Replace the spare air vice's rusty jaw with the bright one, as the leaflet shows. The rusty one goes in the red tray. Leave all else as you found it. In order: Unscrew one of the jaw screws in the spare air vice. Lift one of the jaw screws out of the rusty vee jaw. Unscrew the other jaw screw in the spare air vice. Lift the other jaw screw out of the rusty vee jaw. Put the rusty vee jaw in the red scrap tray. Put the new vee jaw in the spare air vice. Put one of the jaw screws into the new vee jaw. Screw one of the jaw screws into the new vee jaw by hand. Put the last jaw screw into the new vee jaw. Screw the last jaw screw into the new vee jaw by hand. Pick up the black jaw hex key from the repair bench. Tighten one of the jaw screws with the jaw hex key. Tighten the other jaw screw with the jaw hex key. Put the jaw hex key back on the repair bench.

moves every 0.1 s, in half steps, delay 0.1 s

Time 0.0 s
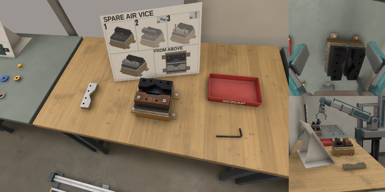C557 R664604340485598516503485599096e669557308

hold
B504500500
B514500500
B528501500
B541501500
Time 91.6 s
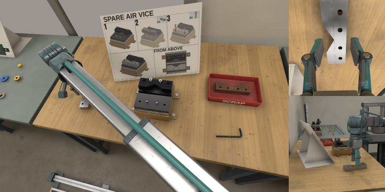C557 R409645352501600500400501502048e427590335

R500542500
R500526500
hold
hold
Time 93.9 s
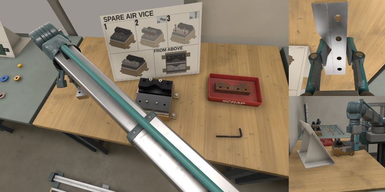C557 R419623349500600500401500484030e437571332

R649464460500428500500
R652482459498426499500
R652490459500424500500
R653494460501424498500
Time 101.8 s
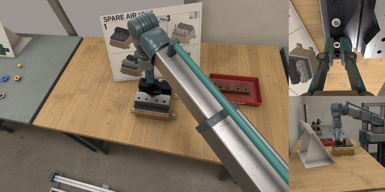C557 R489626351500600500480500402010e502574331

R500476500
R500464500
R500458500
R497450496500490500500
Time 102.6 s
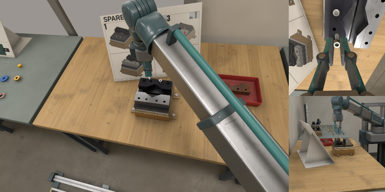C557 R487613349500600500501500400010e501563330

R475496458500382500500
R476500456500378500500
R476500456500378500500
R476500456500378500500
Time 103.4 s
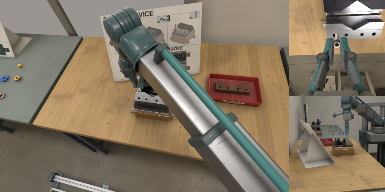C557 R479612334500600500599500487010e493562316

R490534484499452502500
R497528492499476502500
hold
hold
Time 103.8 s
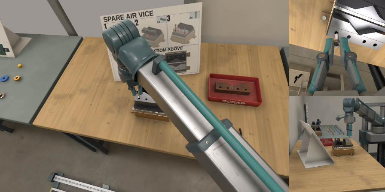C557 R477618331500600500599500516010e492567312

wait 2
R499502502
R499506502
R498510504498500499500
R499514502
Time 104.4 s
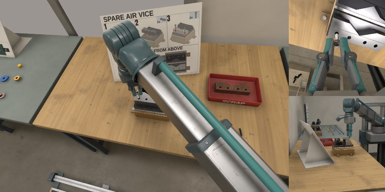C557 R477618331500600500599501517010e492568312

R499514502
R500514500
R500514500
R500514500
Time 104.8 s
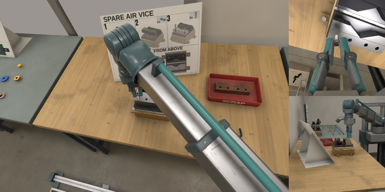C557 R477621332500600499599500517010e492570313

R500514500
R500514500503500499500
R500514500
R500514500
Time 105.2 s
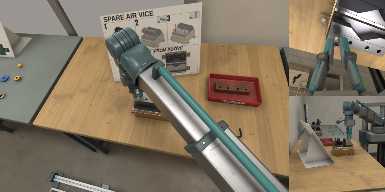C557 R477624332500600500599500517010e492573313

R501514498
R501514498
hold
R500504500
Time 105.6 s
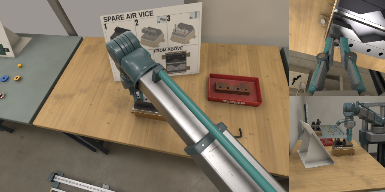C557 R477626331500600500599500517010e492574312

hold
hold
R500502500500546500500
R500502500500592500500
R500502500500628500500
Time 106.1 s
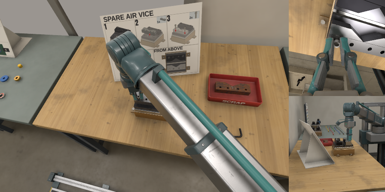C557 R477626331500600500600500503010e492574312

R500502500500636500500
R500502500500636500500
R500502500500636500500
R500502500500636500500
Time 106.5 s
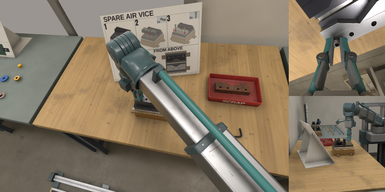C557 R477626331500600500564500423010e492574312

R500502500500638500500
R499502502500638500500
R499502502500636500500
R499502502500636500500
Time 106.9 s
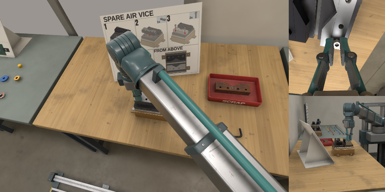C557 R477626331500600500496500400010e492574312

R499502502500636500500
R499502502500638500500
R499502502500638500500
R499502502500636500500
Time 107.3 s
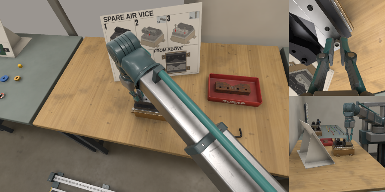C557 R477626331500600500424500435010e492575312

R499502502500636500500
R499502502500636500500
R499502502500638500500
R499502502500636500500
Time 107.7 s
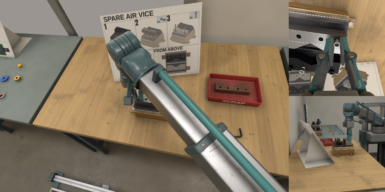C557 R477626331500600500401500512010e492575312

R499502502500636500500
R499502502500636500500
R499502502500638500500
R499502502500638500500
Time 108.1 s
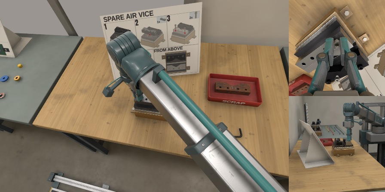C557 R477626331500600500442500581010e492575312

R501502503500636500500
R501502503500636500500
R501502503500628500500
R499502502501592498500
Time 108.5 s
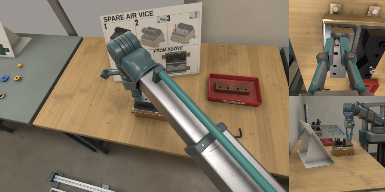C557 R477626331500600500521500598010e492575312

hold
hold
hold
hold
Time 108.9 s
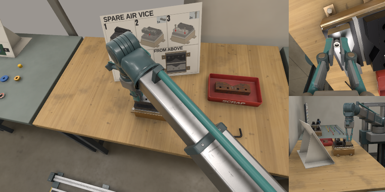C557 R477626331500600500549500587010e491575312

R502502501500502500510
R502502501500498500500
R500502500500462500500
R500502500500418500500
R498500499500386500500
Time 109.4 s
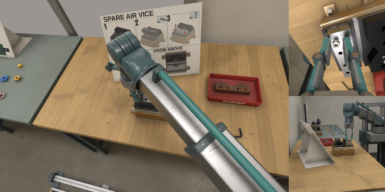C557 R477626331500600500539500592021e492575312

R500500500500374500500
R500500500500372500500
R500500500500372500500
R500500500500372500500
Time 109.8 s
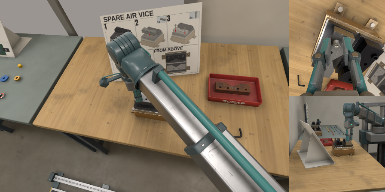C557 R477626331500600500466500594021e492575312

R500500500500372500500
R500500500500372500500
R500500500500372500500
R500500500500372500500
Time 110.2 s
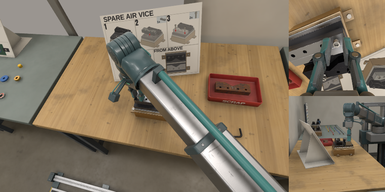C557 R477626331500600500410500543021e492575312

R500500500500372500500
R501500498500372500500
R501500498500372500500
R500500500500372500500
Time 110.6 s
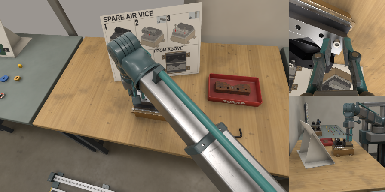C557 R477626331500600500405500467021e492575312

R500500500500372500500
R500500500500372500500
R500500500500372500500
R500498500500372500500
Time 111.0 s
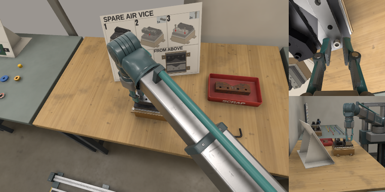C557 R477626331500600500455500410021e492575312

R500498500501372498500
R500500500501372498500
R500500500500372500500
R500500500500372500500
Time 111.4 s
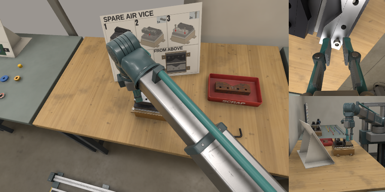C557 R477626331500600500531500405021e492575312

R500500500500372500500
R500500500500372500500
R500500500500372500500
R500500500500372500500
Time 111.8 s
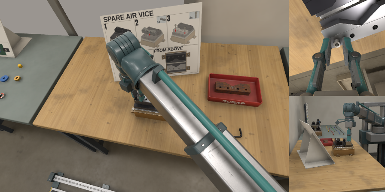C557 R477626331500600500589500454021e492575312

R500500500500380500479
R500500500500420500500
R500500500500470500500
R500500500500538500500
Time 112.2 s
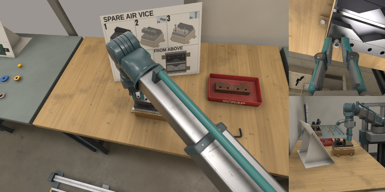C557 R477626331500600500599500515012e492575312

R500500500500590500500
R500500500500624500500
R500500500500634500500
R500500500500636500500
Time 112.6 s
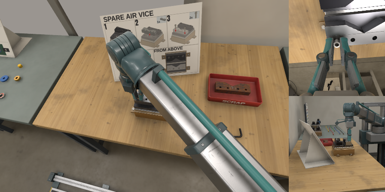C557 R477626331500600500593500464011e492575312

R500500500500636500500
R500500500500638500500
R500500500500638500500
R500500500500636500500
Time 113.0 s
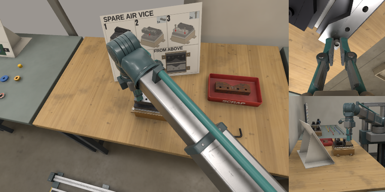C557 R477626331500600500536500407010e492575312

R500500500500636500500
R500500500500636500500
R500500500500636500500
R500500500500636500500
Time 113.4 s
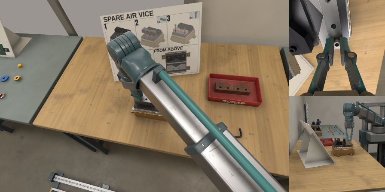C557 R477626331500600500456500410010e492575312

R500500500500636500500
R500500500500636500500
R500500500500636500500
R500500500500638500500
